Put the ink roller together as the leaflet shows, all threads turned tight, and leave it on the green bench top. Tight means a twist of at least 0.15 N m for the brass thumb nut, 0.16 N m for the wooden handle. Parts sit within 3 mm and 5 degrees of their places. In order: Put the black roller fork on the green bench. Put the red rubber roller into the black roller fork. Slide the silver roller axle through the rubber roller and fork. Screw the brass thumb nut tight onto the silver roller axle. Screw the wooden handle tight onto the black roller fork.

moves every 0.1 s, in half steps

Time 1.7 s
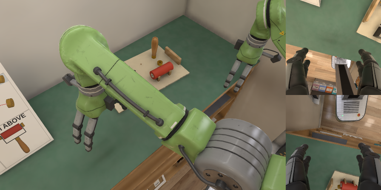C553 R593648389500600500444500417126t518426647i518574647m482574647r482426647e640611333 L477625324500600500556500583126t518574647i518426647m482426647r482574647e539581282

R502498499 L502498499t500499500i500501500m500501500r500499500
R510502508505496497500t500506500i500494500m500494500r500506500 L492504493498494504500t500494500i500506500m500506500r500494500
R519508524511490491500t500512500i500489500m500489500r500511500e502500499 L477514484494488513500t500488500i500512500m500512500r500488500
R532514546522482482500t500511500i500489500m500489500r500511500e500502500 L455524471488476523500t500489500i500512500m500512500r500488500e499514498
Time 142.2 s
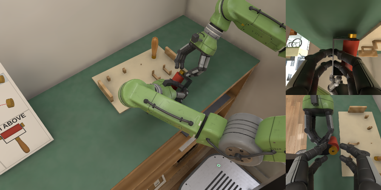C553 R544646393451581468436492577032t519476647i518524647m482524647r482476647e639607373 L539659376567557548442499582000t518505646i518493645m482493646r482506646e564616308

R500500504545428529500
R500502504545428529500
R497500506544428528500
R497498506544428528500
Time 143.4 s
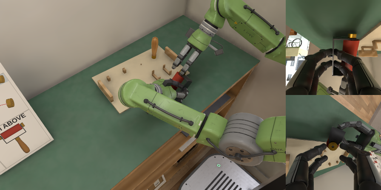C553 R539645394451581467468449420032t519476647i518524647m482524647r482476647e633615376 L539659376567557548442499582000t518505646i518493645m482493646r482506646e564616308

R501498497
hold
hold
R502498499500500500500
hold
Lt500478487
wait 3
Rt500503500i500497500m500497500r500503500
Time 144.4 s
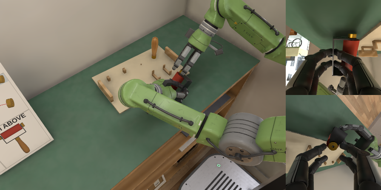C553 R539644394451581468475451416032t519476647i518524647m482524647r482476647e633616376 L539659376567557548442499582000t518505646i518493645m482493646r482506646e564616308

Rt500505500i500494500m500495500r500506500
Rt500505500m500495500
Rt500505500i500494500m500495500r500506500
Rt500505500i500495500m500495500r500505500
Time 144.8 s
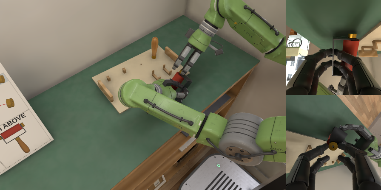C553 R539644394451581468475451416022t519481647i518519647m482519647r482482647e633616376 L539659376567557548442499582000t518505646i518493645m482493646r482506646e564616308

Rt500509497i500487495m500488496r500512496
Rt500517492i500474487m500476488r500524488
Rt500520491i500470485m500475487r500525487
Rt500516492i500476488m500488493r500512493
Rt500515494i500478490m500491496r500509496
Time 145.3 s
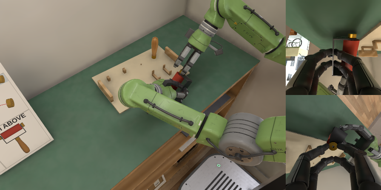C553 R539645394451581468475451416018t519483646i518517646m482506642r482495642e633616376 L539659376567557548442499582000t518505646i518493645m482493646r482506646e564616308

Rt500514494i500479491m500492497r500508497
R503500501495508496500
R504500502489518493500r500508496
R504500502486522492500t500513494i500480491m500493496r500507496
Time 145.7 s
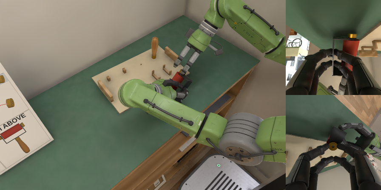C553 R539645394451581467467448421018t519482646i518517646m482506642r482495642e633615376 L539659376567557548443499582000t518505646i518493645m482493646r482506646e564616308

R504500502486522492500
R504500502492514493500t500513495i500481492m500493497
Rt500515494i500479491m500491496r500509496
R502498499500502500500t500517493i500477489m500489495r500511494
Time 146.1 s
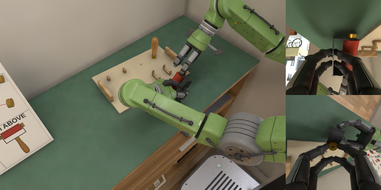C553 R539645395451581467459446427018t518482646i518517646m482506642r482495642e633615376 L539659376567557548443499582000t518505646i518493645m482493646r482506646e564616308

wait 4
R503498501
hold
R503498501
hold
Rt500516493i500478490m500490495r500510495
hold
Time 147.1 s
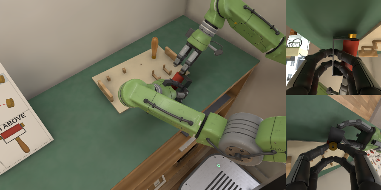C553 R539645395451581468458446427018t518482646i518517646m482506642r482495642e634615376 L539659376567557548443499582000t518505646i518493645m482493646r482506646e564616308

R503498501496506498500
R504500502489520493500
R505500504485524490500
hold
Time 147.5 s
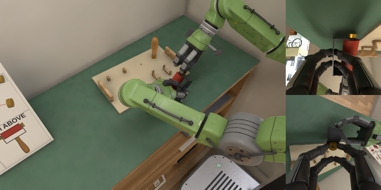C553 R540645395451581468447443437018t518482646i518517646m482506642r482495642e634614376 L539659376567557548443499582000t518505646i518493645m482493646r482506646e564616308

hold
L502500499
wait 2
R505500501492516493500
R506500503484526488500
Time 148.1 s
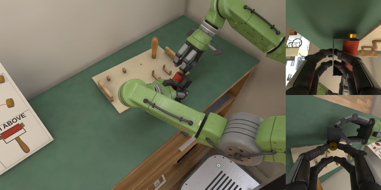C553 R540646396451581468441442443018t518482646i518517646m482506642r482495642e634614376 L539659376567557547443499582000t518505646i518493645m482493646r482506646e564616308

R505500501486520492500
hold
hold
R504500502493514495500
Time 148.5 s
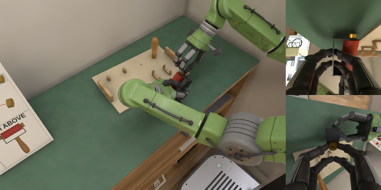C553 R540646396451581467436441450018t518482646i518517646m482506642r482495642e634614376 L539659376567557547443499582000t518505646i518493645m482493646r482506646e564616308

R505500501485526490500
R505500501488520491500
hold
hold
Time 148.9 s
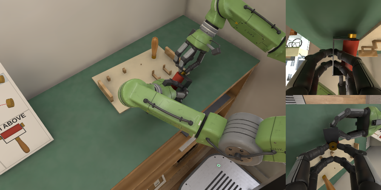C553 R541646396451581468428442462018t518482646i518517646m482506642r482495642e635613376 L539659376567557547443499582000t518505646i518493645m482493646r482506646e564616308

hold
R504500500490516494500i499477490
R507500500483528491500
R505500501489520493500
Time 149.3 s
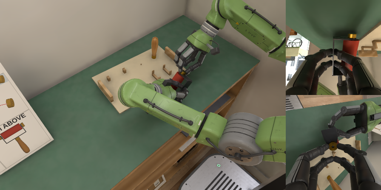C553 R541647396450581468422442475018t518482646i518517646m482506642r482495642e635613375 L539659376567557547443499582000t518505646i518493645m482493646r482506646e564616308

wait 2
Ri499477490
Ri499477490
Ri499477490
R502498499497504499500i498477490
R504500500490516494500i498477490
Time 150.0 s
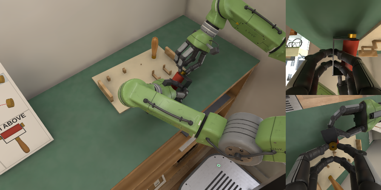C553 R541647396451581468421443477018t518482646i518517646m482506642r482495642e635613375 L539658376567557547443499582000t518505646i518493645m482493646r482506646e563616308

R507500500484526488500i498477490
R505500501488520491500i498477490
Ri498477490
Ri498477490
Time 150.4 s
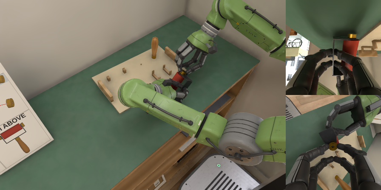C553 R542647397451581468416446491018t518482646i518517646m482506642r482495642e636612375 L539658376567557547443499582000t518505646i518493645m482493646r482506646e563616308

Ri498477490 Lt501478487i500532479r500466477
Ri498477490
Ri498477490
R502498499497502499500i498477490
R504500500490514494500i498477490
R506500499485526490500i497477490
R506500499489520493500i497477490
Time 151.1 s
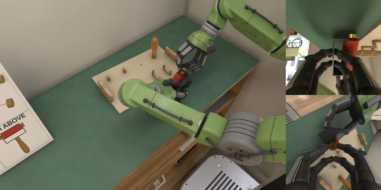C553 R542647397451581468414449502018t518482646i518517646m482506642r482495642e636611375 L539658376567557547443499582000t518505646i518493645m482493646r482505646e563616308

Ri497477490
Ri497477490
Ri497477490
Ri497477490
Ri497477490
R502498499497504499500i497477490
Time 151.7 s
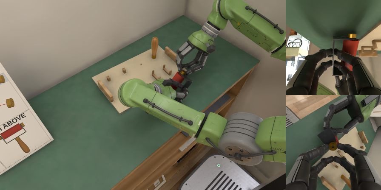C553 R542647396451581468414450505018t517482646i518517646m482506642r482495642e636611375 L539658376567558547443499582000t518505646i518493645m482493646r482505646e563616308

R504500500490516494500i497477490
R506500499484526488500i496477490
R504500500488520491500i496477490
Ri496477490
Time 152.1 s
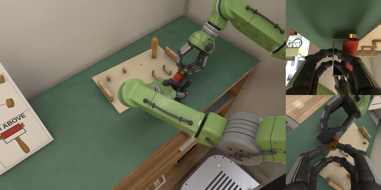C553 R543648397451581468413455520019t517482646i518517646m482506642r482495642e637611375 L539658376567558547443499582000t518505646i518493645m482493646r482505646e563616308

Rt502517493i496477490
Ri496477489m500489495r500511495
Ri496477490
Ri496477490
R503498498497504499500i496478490m500490495r500510495
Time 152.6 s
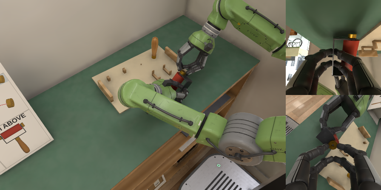C553 R543648397451581468413455520018t519482646i518516646m482506642r482495642e637611375 L539659376567557547443499582000t518505646i518493645m482493646r482505646e564616308

R505498497490516494500i496478490
R507500496485526490500t500516493i496478490
R505500497489520493500i496479490m500491495
Ri496479490r500509495
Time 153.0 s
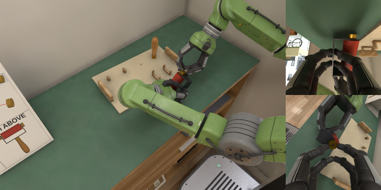C553 R544648396451581468414461534018t518483646i518516646m482506642r482495642e638610374 L539659376567557548443499582000t518505646i518493645m482493646r482505646e564616308

Rt501515494i496479491
Rt501516493i496478490m500490495r500510494
Ri495478490
Ri495478490
Rt501513495i497483493m500492496r500508496
Rt500504499i499494498m500497499r500503499
Rt500499500i500501500m500501500r500499500
Rt500499500i500501500m500501500r500499500
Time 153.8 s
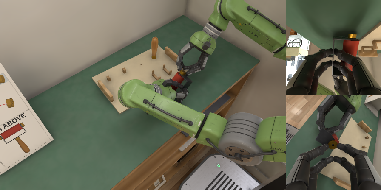C553 R544648396451581468414462535020t517481646i518517646m482507642r482494642e638610374 L539659376567557548443499582000t518505646i518493645m482493646r482505646e563616308

Rt500498500i500501500m500502500r500498500
Rt500498500i500502500m500502500r500498500
Rt500495500i500505500m500508501r500492501
Rt501495500i500505500m500512503r500488503
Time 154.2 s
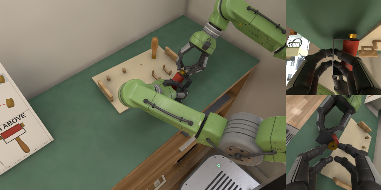C553 R544648396451581468414462535026t517478647i518520646m482510643r482491642e638610374 L539659376567557548443499582000t518505646i518493645m482493646r482505646e564616308

Rt501497500i500504500m500512503r500487503
Rt501500500m500509503r500490503
Rm500506502
Ri500501500r500497501
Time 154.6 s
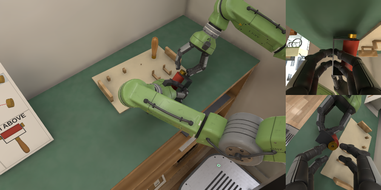C553 R544648396451581468414462535032t518475647i518524646m482523646r482477646e638610374 L539659376567557548443499582000t518505646i518493645m482493646r482505646e564616308

hold
Rr500499500
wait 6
R498494501519470512500
R494490501537438524500
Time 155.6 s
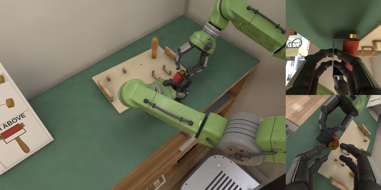C553 R543647397451581468413454518033t519475647i518525646m482524647r482476646e637610374 L539659376567557548443499582000t518505646i518493645m482493646r482505646e564616308

R490490499546426531500
R489492497546426531500
R490492494545424529500
R492492493543430526500
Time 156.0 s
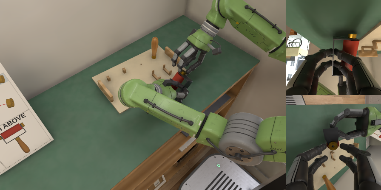C553 R541646396451581467433441456033t519475647i518525646m482524647r482476646e635613376 L539659376567557548443499582000t518505646i518493645m482493646r482505646e564616308

R494494494527456519500
hold
Lt499478487i501532479m501537473r501467477
hold
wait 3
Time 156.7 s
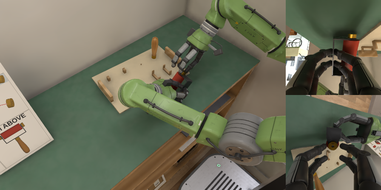C553 R540645395450580468442441443033t519475647i518525646m482524647r482476646e635614376 L539659376567557548443499582000t518505646i518493645m482493646r482505646e564616308

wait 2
R503500498
Rt500503500i500498500m500497500r500502500
Rt500505500i500495500m500495500r500504500
R502500499t500505500m500495500r500504500
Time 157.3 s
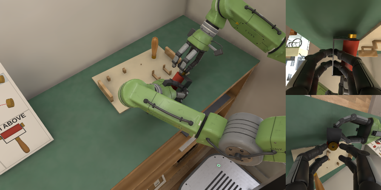C553 R540645395450580468442441443027t519479647i518522646m482521647r482478646e635614376 L539659376567557548443499582000t518505646i518493645m482493646r482505646e564616308

Rt500505500i500495500m500495500r500504500
Rt500505500i500495500m500495500r500504500
Rt500502500i500495500r500504500
Ri500499500m500499500r500501500
Rt500510496i500486495m500487495r500512496
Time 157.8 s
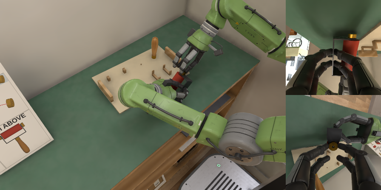C553 R540646395450580468442441443021t519481647i518519647m482516647r482483646e635614376 L539659376567557548442499582000t518505646i518493645m482493646r482505646e564616308

Rt500519491i500475488m500477488r500523489
Rt500521491i500471486m500475487r500525488
Rt500518492i500474488m500486493r500514493
R503500501495508496500t500518493i500475489m500488495r500512495
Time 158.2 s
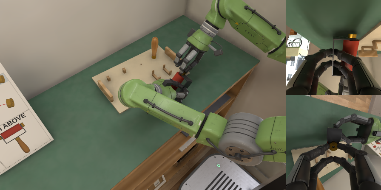C553 R540646395450580468442441443018t519484646i518518646m482504641r482494642e635614376 L539659376567557548443499582000t518505646i518493645m482493646r482505646e564616308

R505500501489518493500t500517494i500476490m500489496r500511496
R505500501486522492500t500516494i500477491m500490496r500510496
R504500500488522491500t500515494i500479491m500492496r500508496
R503500501492514493500t500512495i500483493m500495497r500505497
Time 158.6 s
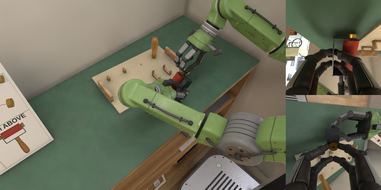C553 R541646396451581468432441457018t518483647i518518646m482505643r482493643e635613375 L539659376567557548443499582000t518505646i518493645m482493646r482505646e564616308

Rt501510496i500486495m500498499r500502499
Rt501509497i500487496m500499500r500501500
Rt501509497i500488496m500500501r500501500
Rr500501500
Rt501508497i499489496m500500499r500500499
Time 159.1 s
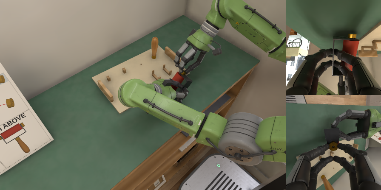C553 R541646396451581468430441459019t518483647i518518647m482506644r482492644e635613376 L539659376567557547443499582000t518505646i518493645m482493646r482505646e563616308

R502500499497504499500t501507497i499490497m500501500r500499500
R504500500491516496500i499491497m500502500r500498500
R504502500485526490500t501508497i499490496m500501500r500500501
R504502500489520493500t501511496i499486495m500496498r500504499
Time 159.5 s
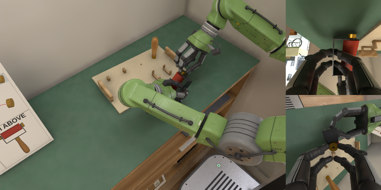C553 R541647396450581468424442472019t518482647i518518646m482507643r482491644e636613375 L539659376567557548443499582000t518505646i518493645m482493646r482505646e563616308

Rt500513495i499483494m500493497r500507497
Rt500512496i499485495m500495498r500505498
Ri499484494m500495498r500505498
Ri499485495m500496499r500504499
Rt500510496i499486495m500497499r500503499
Rt500508497i499489496m500498499r500502499
Rt500503499i500496499m500499499r500501499
Rt500499500i500501500m500501500r500500499
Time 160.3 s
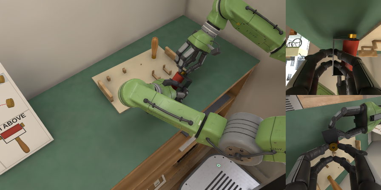C553 R542647396450580468423442473020t518482647i518519647m482506643r482492643e636612375 L539659376567557548442499582000t518505646i518493645m482493646r482505646e563616308

Rt500499500i500501500m500501500r500499500
Rt500498500i500502500m500502500r500498500
Rt500498500i500502500m500503500r500497500
Rt500495500i500505500m500509501r500492501
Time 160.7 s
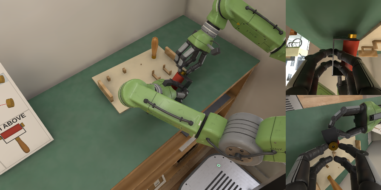C553 R542647396450580468423442474025t518480647i518521647m482508643r482490643e636612375 L539659376567557548443499582000t518505646i518493645m482493646r482505646e564616308

Rt500494499i500506499m500513502r500488502
R502498499t500496500i500503500m500513503r500489503
Rt500499500m500509502r500492502
Ri500499500m500506501
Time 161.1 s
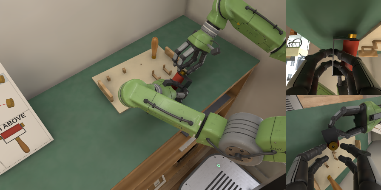C553 R542647396450580468423442474034t518475647i518525647m482522646r482478646e636612375 L539659376567557548443499582000t518505646i518493645m482493646r482505646e564616308

Rm500503501r500497501
R504496500
R512484505
R517472509
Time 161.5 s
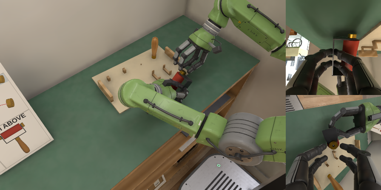C553 R543644397450580468423442474033t518475647i518525646m482524647r482476647e636612375 L539659376567557548443499582000t518505646i518493645m482493646r482505646e564616308

R518472511
R517478509
R520486511499500498500 L503500501498500504500
R526494517 L506500503492500510500
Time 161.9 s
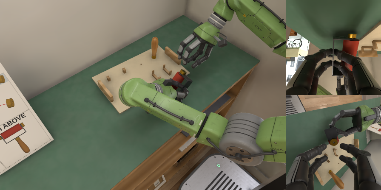C553 R547640400450581468423442474033t518475647i518525646m482524647r482476647e637610375 L539659376565560547443499582000t518505646i518493645m482493646r482505646e564616308

R540500530 L512502505485500518500
R551500544t500502500i500498500m500499500r500501500 L514502508482500524500
R546498552502498496500t500504499i500495499m500495499r500506499 L517504509479500528500
R527498554507498492500t500501500i500499500m500499500r500501500 L517506509479500531500
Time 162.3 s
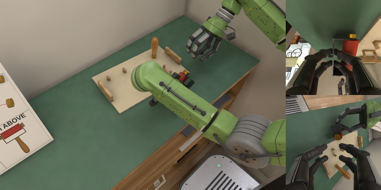C553 R556640409452582468422443473028t518478646i518522646m482522646r482478647e639609376 L542660378553576537443499582000t518505646i518493645m482493646r482505646e568616306

R485496553512500484500 L517508509479500531500
R447494552518500476500 L516510507479498531500
R419492552521498469500 L516510507479498531500
R407490552523498468500 L516512507479500531500
